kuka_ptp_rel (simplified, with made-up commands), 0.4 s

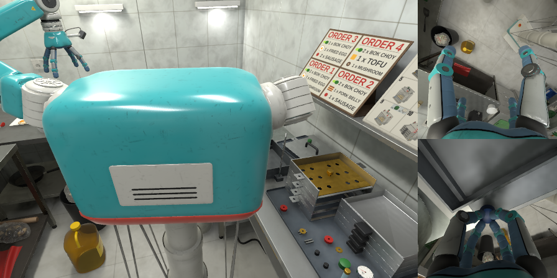R joints 60 27 -76 47 77 -66 -88, 548 -238 62, 0 -1 -100, -50 87 -1, 16, tips 0 -15 124, 14 0 122, 0 15 123, -14 0 123. L joints 85 88 -54 99 -70 112 -54, 395 417 537, 0 0 -100, 0 -100 0, 126, tips 0 73 123, 73 0 123, 0 -73 123, -73 0 123. Torso joints 658. Base. Camera -473 -88 746, 86 0 -52, -2 -100 -2

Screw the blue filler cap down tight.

R: PTP_REL {A1 -1.46, A2 -0.52, A3 3.54, A4 -0.18, A5 -3.47, A6 -0.97, A7 38.47}
R: GRIP(15.2)
R: SET_index({index_x -0.1, index_y 0.0, index_z 0.9})
L: PTP_REL {A1 0.04, A2 -0.11, A3 -0.02, A4 -0.11, A5 -0.04, A6 0.05, A7 0.00}
